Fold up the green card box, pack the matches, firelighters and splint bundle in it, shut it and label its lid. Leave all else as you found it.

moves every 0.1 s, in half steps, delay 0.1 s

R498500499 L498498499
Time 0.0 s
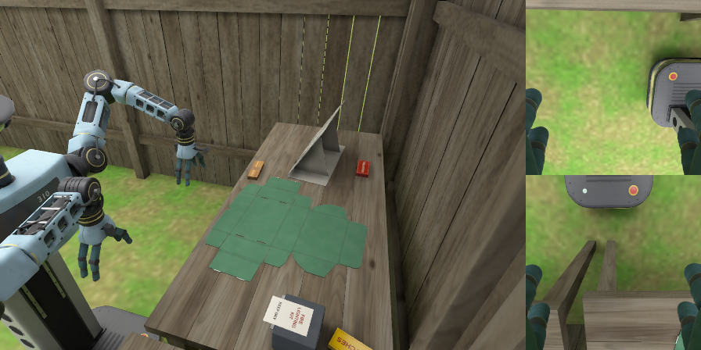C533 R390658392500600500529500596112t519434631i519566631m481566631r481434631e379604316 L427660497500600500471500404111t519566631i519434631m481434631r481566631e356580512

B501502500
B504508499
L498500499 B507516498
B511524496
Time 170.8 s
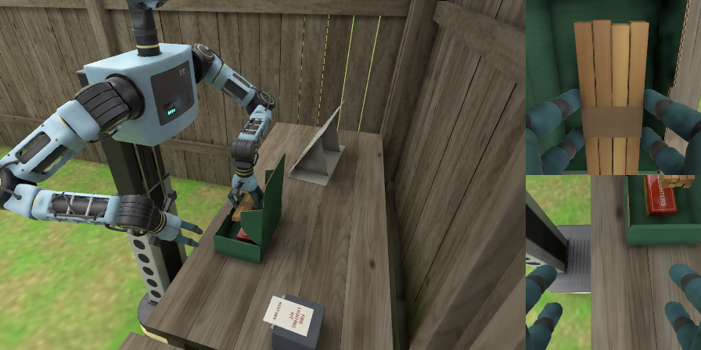C533 R438651405519582554594500467090t519447631i519553631m481554631r481446631e352597387 L482666455500600500406500533042t519528631i519470631m481470631r481529631e495604530

L501500502
L501506502
L504536501
L508572499
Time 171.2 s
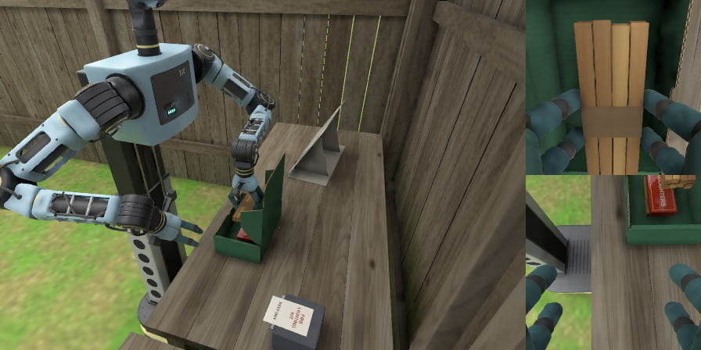C533 R438651405519582554594500467090t519447631i519553631m481554631r481446631e352597387 L482667455500600500406500533042t519528631i519470631m481470631r481529631e495604530

L510592499
L510596499
L507580502e483518487
L503558503
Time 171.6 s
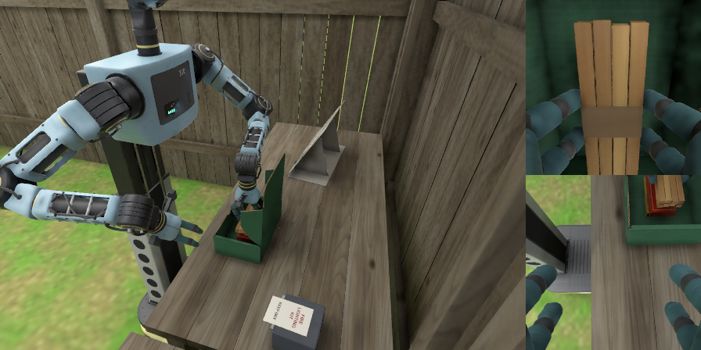C533 R438651405519582554594500467090t519447631i519553631m481554631r481446631e352597387 L484681454500600500406500533042t519528631i519470631m481470631r481529631e492608529

L501534502
hold
L499506503
hold
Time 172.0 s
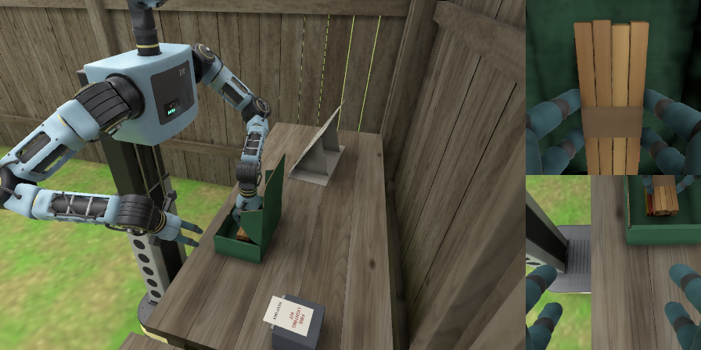C533 R438651405519582554594500467090t519447631i519553631m481554631r481446631e352596387 L484687454500600500406500533042t519528631i519470631m481470631r481529631e491610527

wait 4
L499498504
hold
Lt500488497i500521494
hold
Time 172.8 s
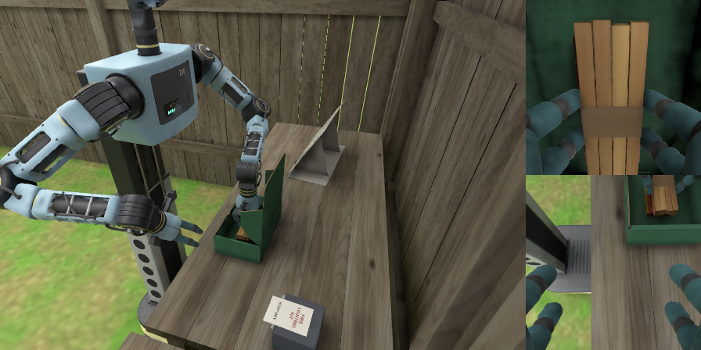C533 R438651405519582554594500467090t519447631i519553631m481554631r481446631e352596387 L484687454500600500406500533042t519528631i519470631m481470631r481529631e491610528

hold
R528466495496500495500t500512500i500488500m500488500r500511500 L499498503t500494499i500511498m500511498r500490498
R557434488494500489500t500513500 L499496503t500499500i500499500m500499500r500499500
R583408482490500484500t500512500i500488500m500488500r500511500 Lt500502500i500498500m500498500r500502500
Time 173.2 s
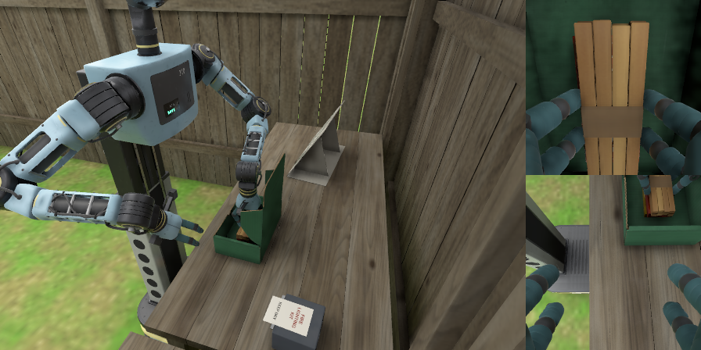C533 R440648404520582553594499467081t519452631i519549631m481550631r481450632e353597386 L484687454500600500406500533043t519529631i519469631m481470631r481529631e491610528

R593396480490500482500t500512500i500488500m500489500r500510500 L499488503t500504500i500496500m500496500r500504500
R595392480490500482500t500512500i500488500m500488500r500511500 L491456505t500511500i500490500m500490500r500511500
R593392482490502482500t500512500i500488500m500488500r500511500 L484418510498500501500t500524500i500478500m500478499r500524499
R592396489490502482500t500507500i500488500m500488500r500511500 L471400525493498505500t500526500i500476500m500476500r500526500
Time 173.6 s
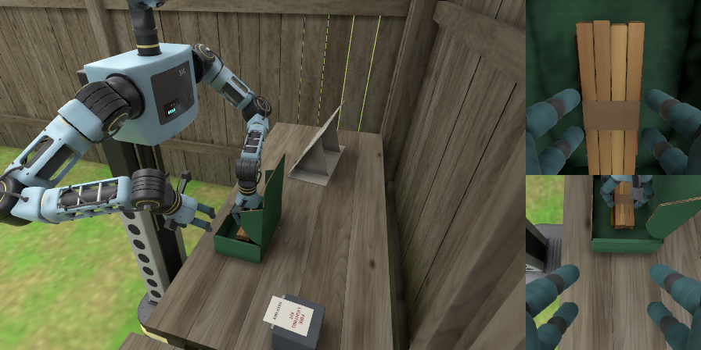C533 R455633400527583549594489467052t519467631i519535631m481536631r481462632e362597377 L484683455500600499406500533056t519535631i519463631m481464631r481535631e491609528

R589404499490502482500t500505500i500495500m500495500r500511500 L461400545486496509500t500519500i500482500
R584416517490500482500t500504500i500495500m500495500r500505500e576432427 L450412568476494515500r500510500e510476613
R578428534490500484500i500497500m500496500r500505500 L447430584466492518500t500502500e494472642
R565448553493500487500t500504499i500493498m500493498r500506498e570396440 L454450588463492521500
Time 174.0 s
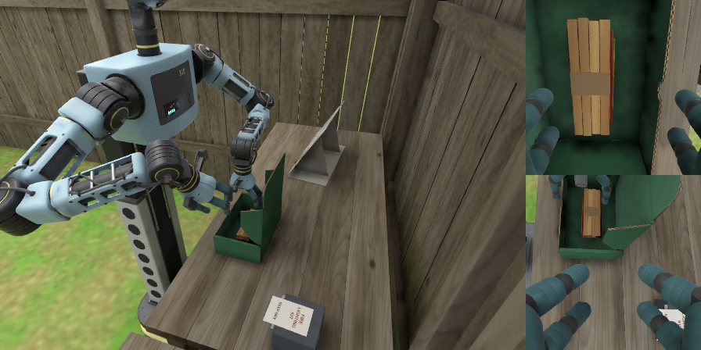C533 R467620400534583544592480468039t519473631i519528631m481529631r481472632e375591364 L479670460497600493405499531099t519558631i519443631m481443631r481557631e494606539

R553464562497502491500t500501500i500499500m500499500r500502499e565416456 L468468585461492522500
R544478571497504492500i500499500m500499500r500501500e571490479 L482484582459490523500
R542490591497502492500i500501501e595568505 L498500585452490527500
R545498616e621610524 L513514591447488529500
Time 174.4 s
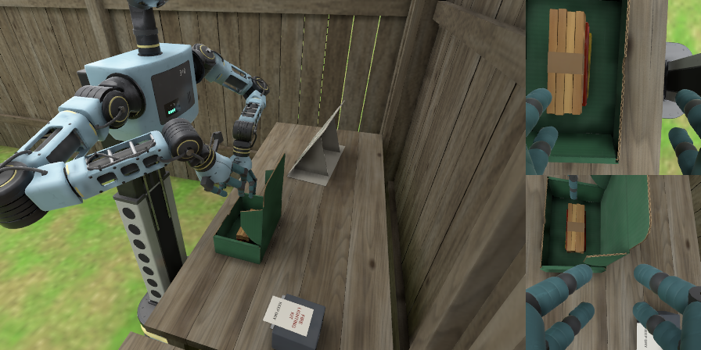C533 R478613410539583541591474468033t519475631i519525631m481525631r481475631e387578356 L473663474485594469404494527100t519558631i519442631m481442631r481558631e490600563

R547500634497498492500e642614542 L529526589445488530500
R548500642495500493500 L551538584446486527500
R546502645495500493500 L571552570449484524500
R544502644 L588566558454484520500
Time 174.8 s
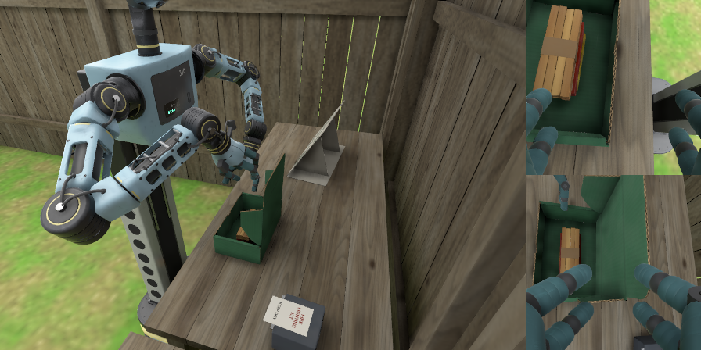C533 R486613430541582540590471468033t519475631i519525631m481525631r481474631e406596361 L476667487472577443405484526100t519558631i519442631m481442631r481558631e480589583

R543504642498500494500 L596578545457486517500
R545504635498500494500 L590572532463488515500
R551504622498500494500 L560548519474490509500
R565502594 L530522507
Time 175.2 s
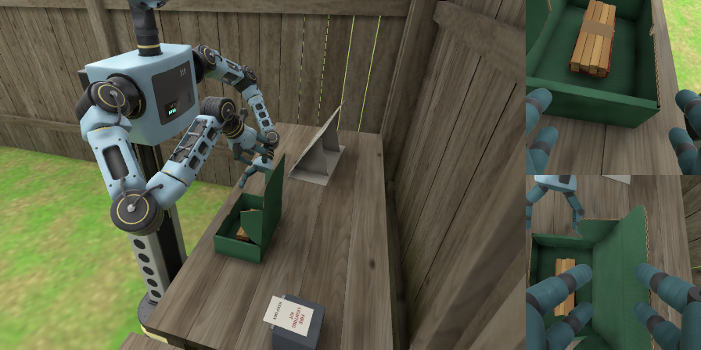C533 R494614452543582538589468469033t519475631i519525631m481525631r481474631e429605374 L491679494469560426405479523100t519558631i519442631m481442631r481558631e476594583

R584498547499500496500
R590498509
R567498491
hold
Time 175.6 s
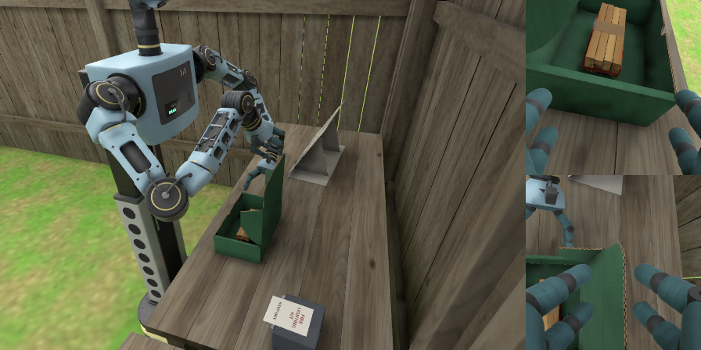C533 R507614460544582537589466469033t519475631i519525631m481525631r481474631e442605385 L494680494470556423405479522100t519558631i519442631m481442631r481558631e476598581

R514500491 L497498499
hold
hold
hold
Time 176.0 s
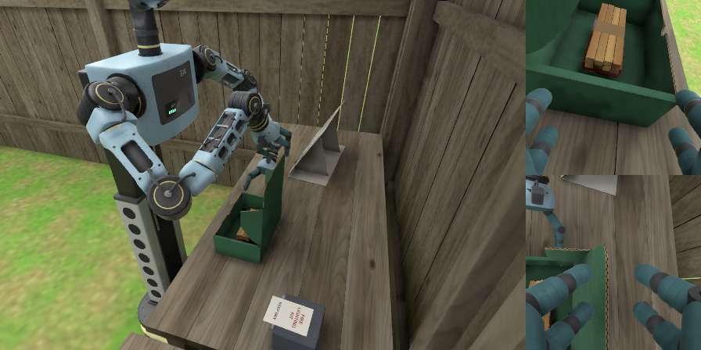C533 R510614459544582537589466469033t519475631i519525631m481525631r481474631e443605386 L494680494470556423405479522100t519558631i519442631m481442631r481558631e476597581

hold
hold
L497498497
L496498495
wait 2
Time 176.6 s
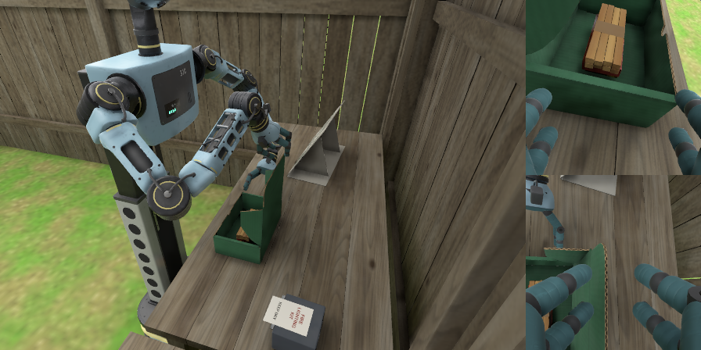C533 R510614459544582537589466469033t519475631i519525631m481525631r481474631e443605386 L494680494470556423405479522100t519558631i519442631m481442631r481558631e476598581

hold
R497522499t500504500i500496500m500496500r500504500 L493510486
R497546499501500502500t500505500i500494500m500495500r500506500 L490520476
R497564499501500504500t500505500m500495500 L490526476
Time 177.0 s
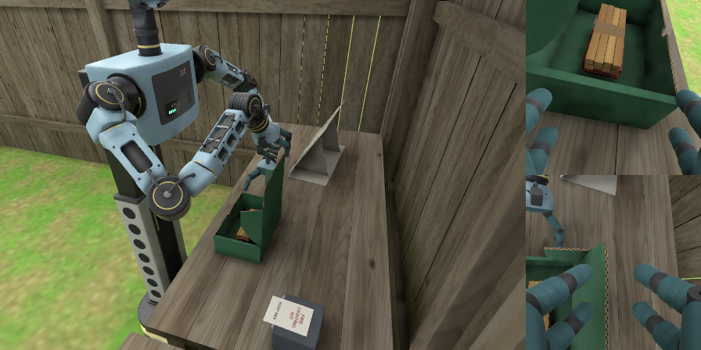C533 R510615459544582537589466469030t519477631i519523631m481524631r481476631e443605386 L493681493470556423405479522100t519558631i519442631m481442631r481558631e476598581

R497568497t500505500i500494500m500495500r500506500 L492526484
R495550498500500500500t500505500i500494500m500495500r500506500 L495526493
R494528500498500494500t500505500i500494500m500495500r500506500 L497524497
R492512501496500489500t500505500i500494500m500495500r500506500 L497518499
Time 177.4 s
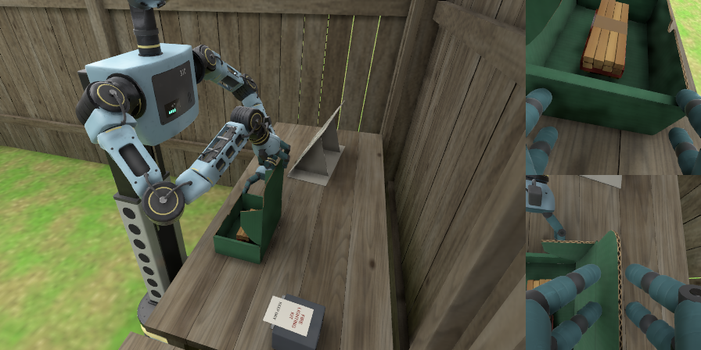C533 R510625459543582537589467469017t519483631i519517631m481518631r481483631e439608386 L492685490470556423405479522101t519559631i519442631m481442631r481558631e476601578

R492504501495500487500t500505500i500494500m500495500r500506500
R492502501495500487500t500505500i500494500m500495500r500506500 Lt498497501
R492502501495500487500t500505500i500499500m500495500r500501500 Lt498496501
R492502501495500487500t500505500m500495500 Lt497495502
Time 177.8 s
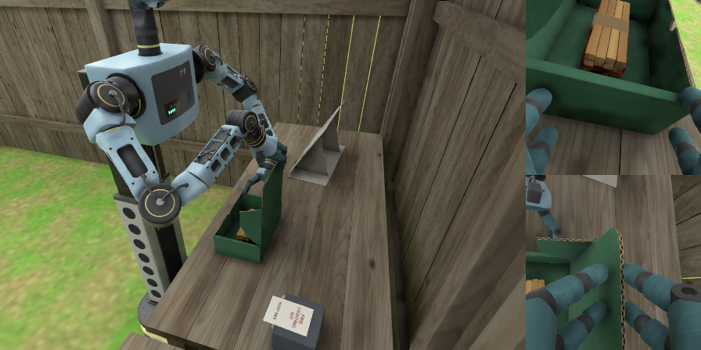C533 R509626459549580536587461469008t519489631i519513632m481512631r481487632e437609385 L493686490469555422405477522103t521561630i519442631m481442631r481558631e476603577

R492502501495500485500t500505500i500499499m500495500 Lt497494502
R494502502495500485500t500505500m500495500 Lt497493502
R492502501494500483500t500502500i500496499m500497500r500503499 Lt496493502
R480508505489500468500t500502499i500491497m500496498r500508498 Lt496493502
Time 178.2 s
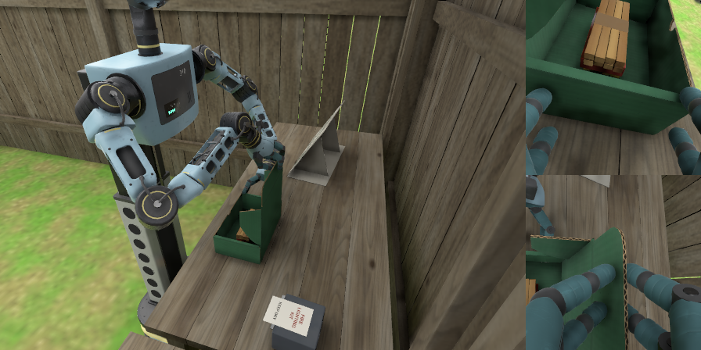C533 R509626460554577533584454470004t519494631i519514632m481508631r481487632e435610384 L493686490468555422405477522103t521561630i519442631m481442631r481558631e476603577

R467516509483500451500t500505497i500485494m500491495r500513495 Lt496492502
R456524513478498438500t500508495i500479491m500486492r500518492 Lt495492502
R452534515476498432500 Lt495491502
R454544514475498428500e411534499
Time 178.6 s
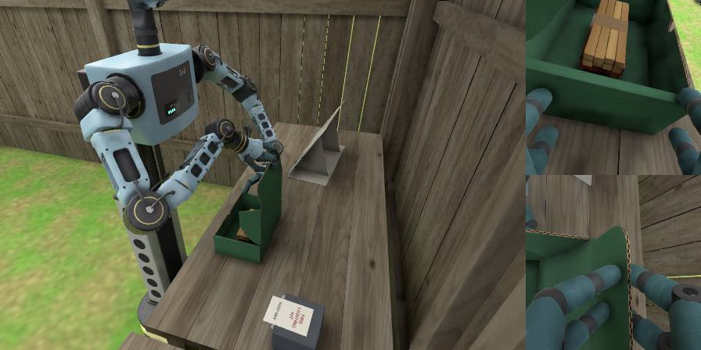C533 R504628461573563527568431476000t519499628i519514632m481506630r481490630e428613383 L492686490468555422405476522101t520560630i519442631m481442631r481558631e476603577

R460554512475498428500t500503499e411532506 Lt495492502
R465562510474498426500m500485492r500512495e417530512 Lt495492502
R473568507473498429500t500502499r500510496e428530519
R480574505473498429500i500480491r500508497e448528527
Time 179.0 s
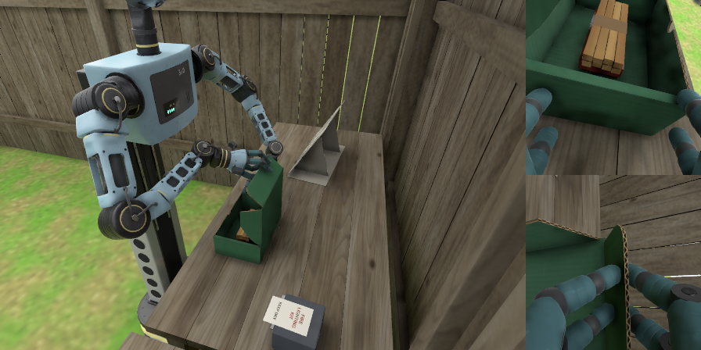C533 R499634463592532520535408486000t519499628i519512632m481509631r481495629e415619384 L492686490468554422405476522101t519559631i519442631m481442631r481558631e476603576

R490574501473498429500i500482492r500506498e473524533 Lt495491502
R499576498473498429500t499506497i500484492r500505498e501522540
R506570498475498435500i500486493r500504498e524520545
R506552498483496453500e525514536
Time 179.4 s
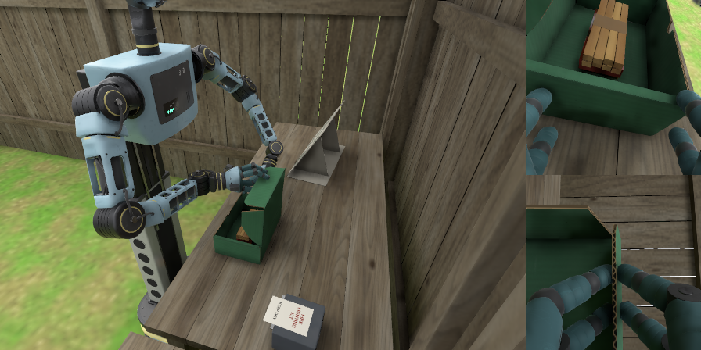C533 R498643463599501517502400499000t519495630i519509631m481511632r481496629e409623388 L492685490468554422405476522101t518559631i519442631m481442631r481558631e476603577

R502532499491496474500t500509496i500489495m500479490r500502499
hold
Lt496490502
L500512500501502491500
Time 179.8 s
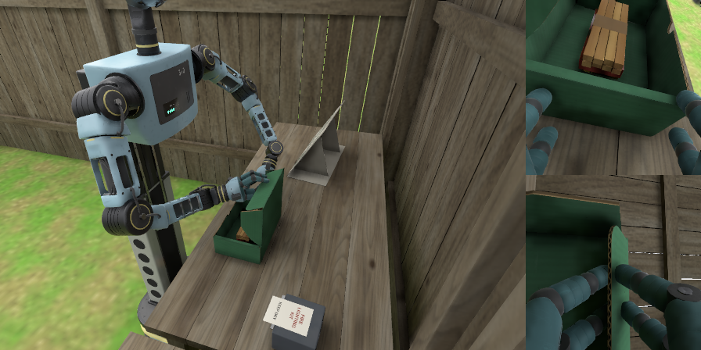C533 R499648463596481519480402508000t518493631i519508630m481513632r481496629e412624393 L492685490468554422405476522101t518559631i519442631m481442631r481558631e476603577

Rt501511495i500491496m500478489r500501500
hold
R502506499505500507500t500508496i500493497m500483492r500501500
R498496501511500526500t500503499i500498499m500494498r500500499
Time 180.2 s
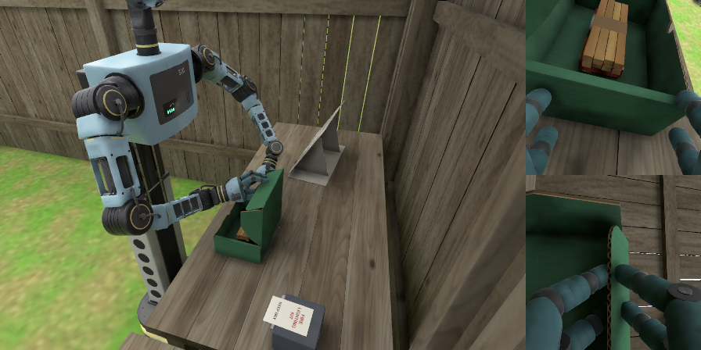C533 R498648463596481519479402508000t518493631i519508630m481513632r481496629e412625393 L492685490468554422405476522101t518559631i519442631m481442631r481558631e476603576

R494484500517500547500t500499500i500501500m500501500r500499500 Lt497490503i500501500
R490472501522500562500t500497500i500503500m500503500r500497500e465488466
R488464502526498569500t500495500i500505500m500504500r500494501e475486466 L498512501
R489460504528498573500t500482500i500517500m500513499r500482502e494484470 Lt496489502
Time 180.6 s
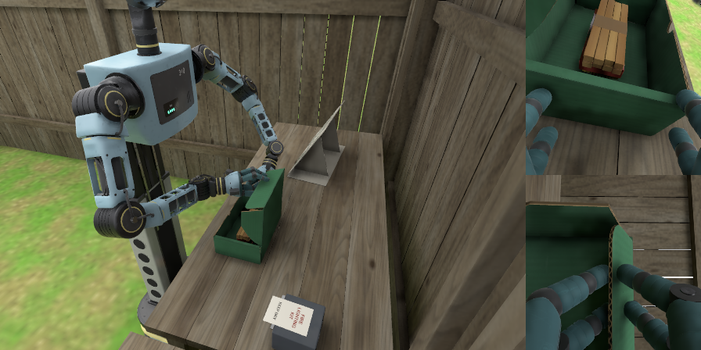C533 R498646463598503517503400500004t518491631i519511631m481517633r481495629e408624390 L492685490468554422405476522100t519559631i519442631m481442631r481558631e476603577

R491458505528498573500t500474500i500531499m500525497r500472502e514482474 Lt496489502
R496458506528498573500i500532497m500526496r500474501e535482479
R498460505528498573500i500519499m500515498e554480483
R499460504528496573500i500503500m500501500r500491500
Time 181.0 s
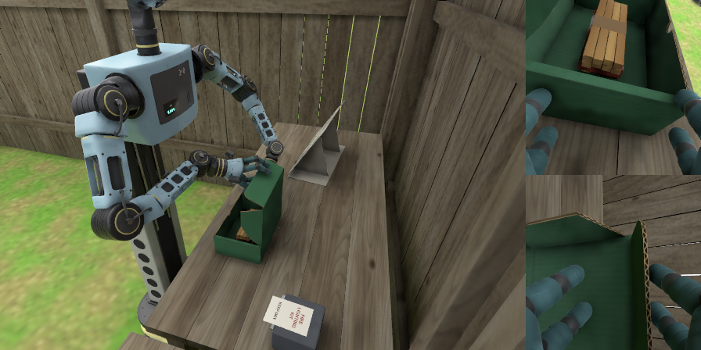C533 R497640463590538520541410485056t518467631i519539630m481540630r481470631e409621386 L492685490468554422406476522100t519558631i519442631m481442631r481558631e476603577

R499458503526496576500i500495501m500495501
R501456502526496576500i500494501m500494501 Li500501501
R501454502526498574500
R504450501525498572500
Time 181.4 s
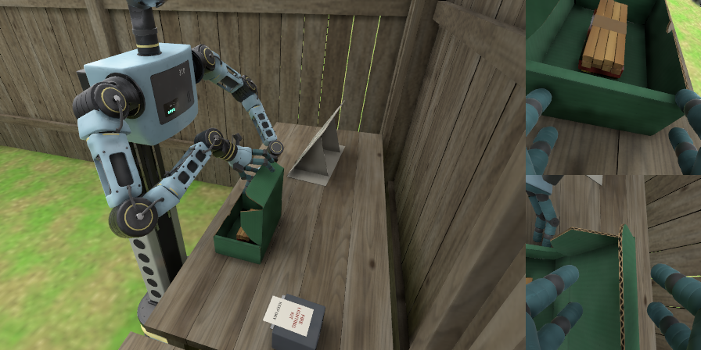C533 R497635463572564527569433475057t518464631i519538631m481538631r481464631e420618384 L492685490468554422406476522100t519558631i519442631m481442631r481558631e476603577

R509444497524500568500
R521434493522500562500 Lt496490501
R532426489518500553500 Li500501500
R551438482517498543500
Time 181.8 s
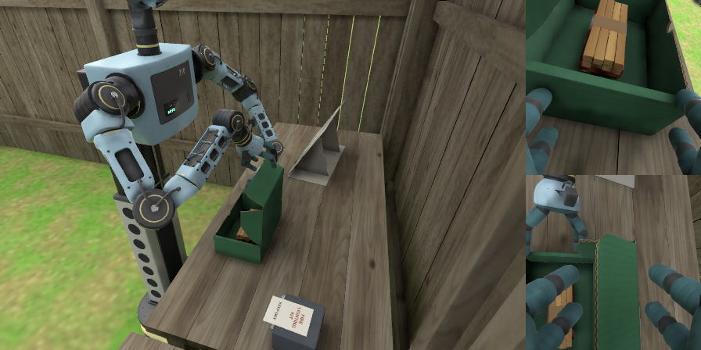C533 R499626463541583538590470468056t518464631i519536631m481536631r481464631e432614387 L492685490468554422405476522100t519558631i519442631m481442631r481558631e476603577

R564460478514498535500
R560498479512500528500 Lt496489502
R543530485507500521500
R504546499
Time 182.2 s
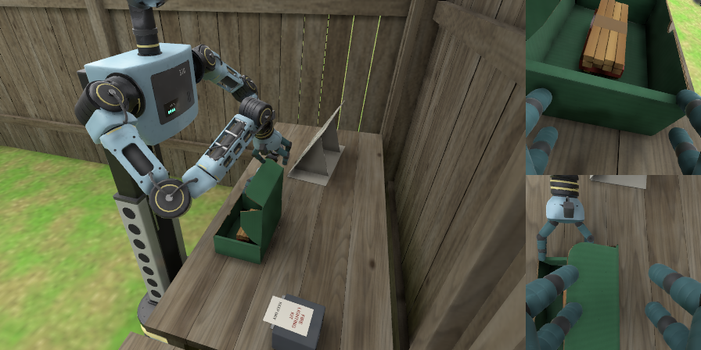C533 R507621460524586545594491467056t518464631i519536631m481536631r481464631e442609391 L492686490468554422405476522100t519558631i519442631m481442631r481558631e476603577

R463550511502500506500
R431548522e455528486
R414548528
R407554530
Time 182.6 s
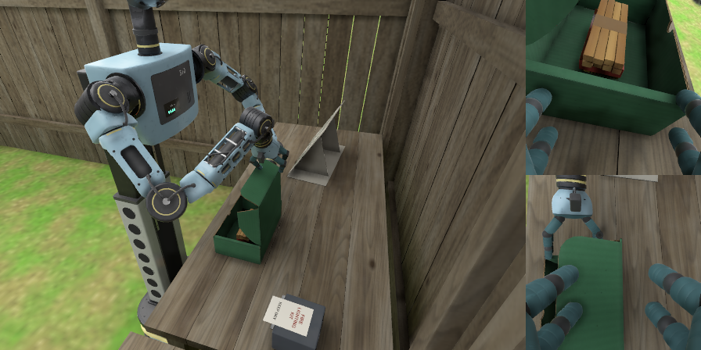C533 R502629462521586546594495467056t518464631i519536631m481536631r481464631e439612391 L492686490468554422405476522100t519558631i519442631m481442631r481558631e476603577

R405564531 Lt495489503
R413574530499500498500r500499500
R423580527497500492500
R436592522495500485500r500499500
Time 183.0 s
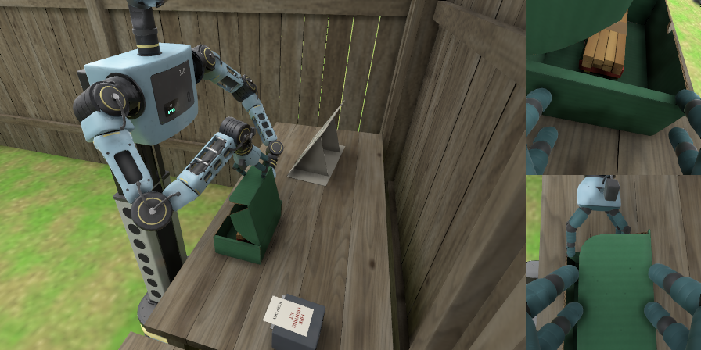C533 R488638467523586545594493467056t518464631i519536631m481533630r481464631e429617389 L492685490468554422405476522100t518558631i519442631m481442631r481558631e476603577

R452606515492500477500m500506502
R475610507489500470500m500512503r500504500
R493608498487500464500m500519505r500510500 Lt496492501
R507602495489500470500m500527506r500516500 Lt496494501i500501500
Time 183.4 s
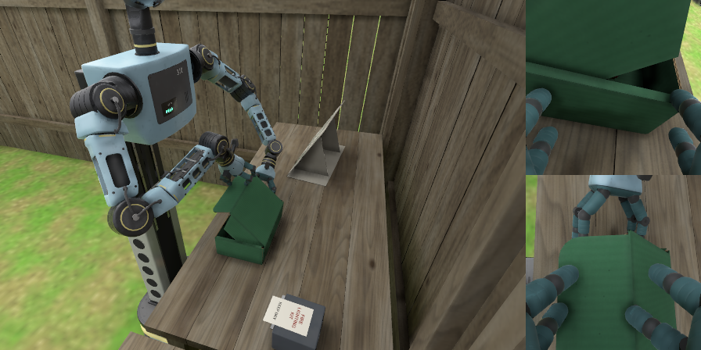C533 R479649470533585542592480467056t518464631i519536631m481518626r481451631e417621388 L492685491468554422405477522096t518554632i519442631m481442631r481558631e476603576

R506586498493498479500m500527505r500510500 Lt499501500i500501500
R496572501m500524502r500503500 Lt503508498
R488562502m500518500r500499500 L497496503t504509498
R485552501501500504500e492500501 L500480513
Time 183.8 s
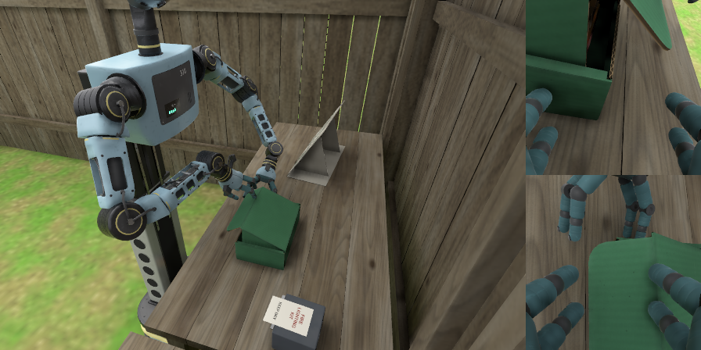C533 R480665470544582537589466469056t518464631i519536631m481541632r481466631e410623388 L492687490469556423405479522094t516553632i519442631m481442631r481558631e476603577

R484544502505500513500m500507499 L509462525
R480532505509502526500m500502500 L517452543
R477524506513502538500m500498500 L520452557t500501500
R479522505515500543500m500495500 L522454569
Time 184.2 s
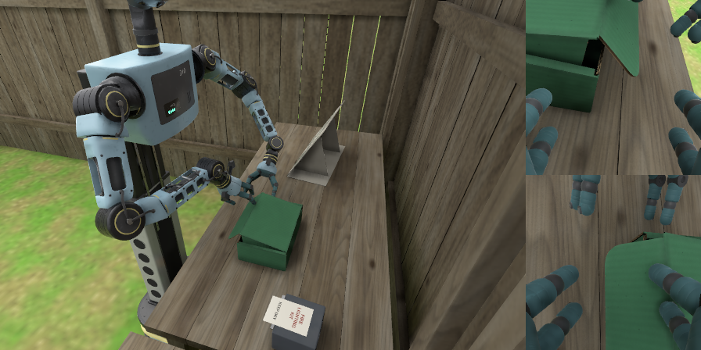C533 R477671471538584540591474468056t518464631i519536631m481550631r481464631e409623388 L494682495470556423405479522099t518557631i519442631m481442631r481558631e476599580

R482526504515500542500m500490500 L521458571
R490528501511500532500m500488500 L516470552
R496526499508500523500m500488500 L508482529
Rm500485500
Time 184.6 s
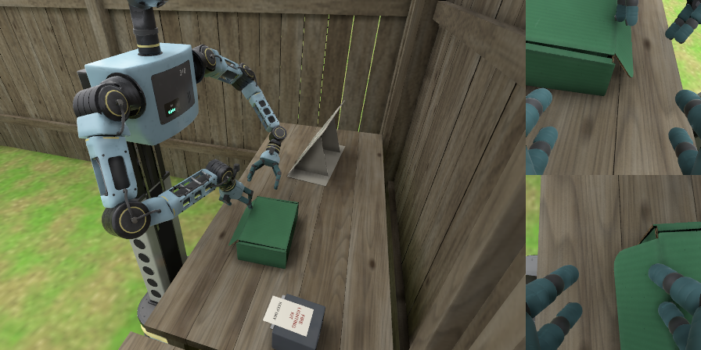C533 R475675471521587546594495467056t518464631i519536631m481548631r481464631e412623389 L497676505470556423405480522100t518558631i519442631m481442631r481558631e474592586

R496522499503500509500m500482500
Rm500480501 L500500500
R496520499m500479501
Rm500479501
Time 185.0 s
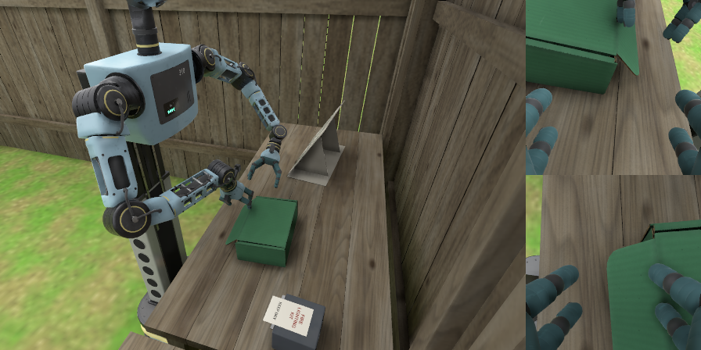C533 R475675471520587546594496467056t518464631i519536631m481543629r481464631e413623389 L498675506470556423405479522100t518558631i519442631m481442631r481558631e474592586

Rm500482501
hold
Rm500499502
R499500498m500504502
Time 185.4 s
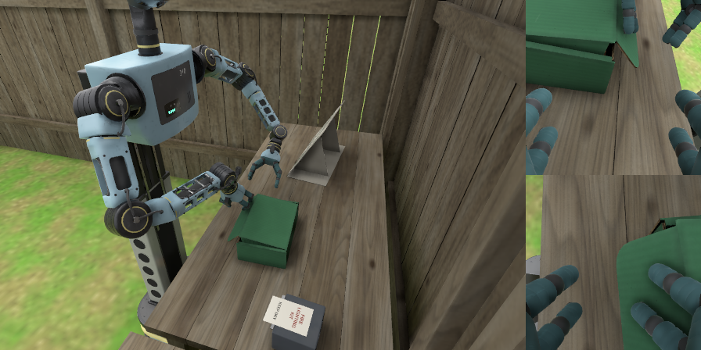C533 R475677472517587547594499467055t518464631i519536631m481523630r481464631e413623390 L498675506470556423405479522100t518558631i519442631m481442631r481558631e474592586

R497502499m500510501 L497498499
Rm500512501
R500502500m500513500 L500500500
Rm500512500
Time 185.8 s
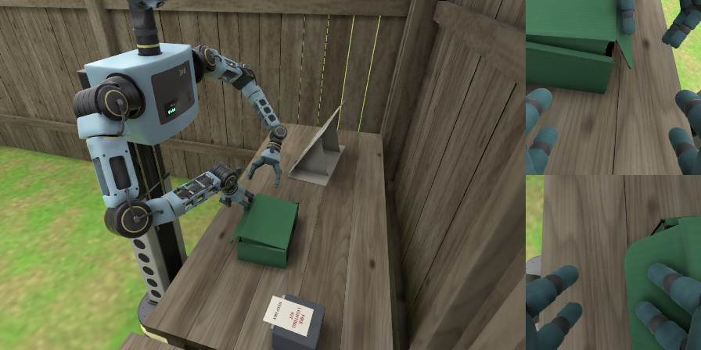C533 R474678472516587547594500467055t518464631i519536631m481529631r481464631e413623390 L498675506470556423405479522100t518558631i519442631m481442631r481558631e474592586

Rm500510499
Rm500508499 L497500499
hold
hold
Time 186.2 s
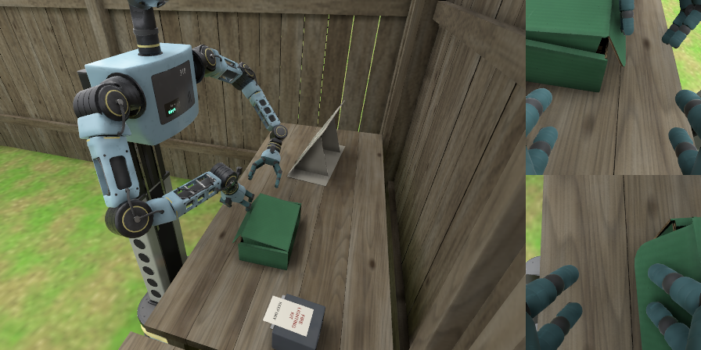C533 R475678472516587547594500467055t518464631i519536631m481538631r481464631e413623390 L498675506470556423405479522100t518558631i519442631m481442631r481558631e474592586

R497498497m500503500 L499498498503496501500i500501500m500501500
R488490496499496496500 L507492491512480509500t500490500i500505500m500510500r500490500
R478480493497494491500m500502501 L516484484524462515500
R470470492496490489500m500501501 L522478478533446520500t500496500i500505500m500504500r500495500
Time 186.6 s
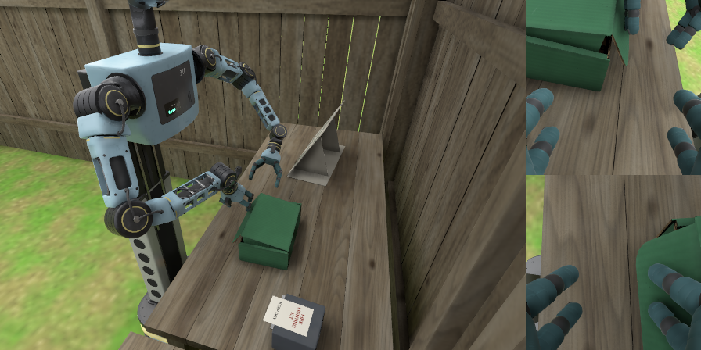C533 R474677471517587547595499468055t518464631i519536631m481539631r481464631e413623390 L499675505472558423404476517093t518554631i519444631m481446631r481555632e474591586

R466462493498490488500m500500501 L527474474535438522500t500497500i500505500m500504500r500496500
R465448497498494488500m500499500 L528474471536436524500i500505500
R469434502499496490500m500498500 L534474471536434524500t500497500i500504501m500505500r500496500
R478416503497498491500m500498500 L551476470536434524500i500503500m500501500r500498500
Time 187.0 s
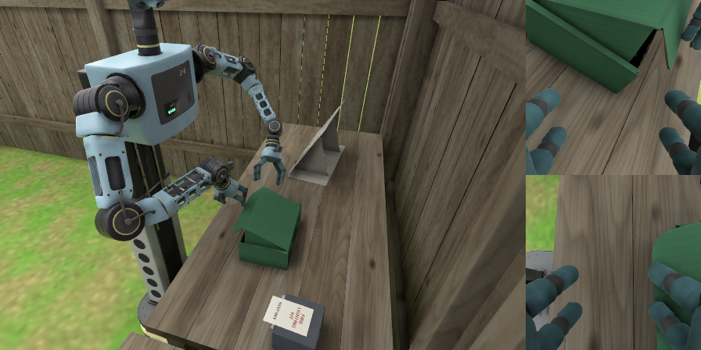C533 R469670471521586546596492472055t518464631i519536631m481539631r481464631e410622386 L503672502488570430408465480083t518549631i519450631m481451631r481549631e475586588

R490400501496500489500m500497500e514490487 L569480467536434524500t500496500i500507500m500506500r500494500e543492472
R507386495495500487500 L594486465538434523500t500501500i500499500m500499500r500501500
R525382491496500482500 L615490464540434522500t500501500i500499500r500501500
R550392485493500475500 L624494461540434522500i500498500
